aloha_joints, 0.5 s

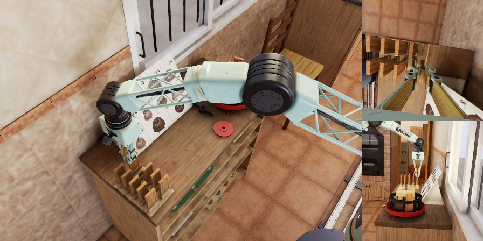R joints -26 62 54 0 64 -65, 962 456 1003, 0 0 -100, 100 2 0, 11. Torso joints 216. Camera 375 819 2051, 41 -47 -78, -77 -64 -1
[-0.456, 1.086, 0.939, 0.000, 1.118, -1.131, 0.06, 0.216]

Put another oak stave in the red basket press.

[-0.455, 1.064, 0.927, 0.000, 1.152, -1.131, 0.00, 0.216]
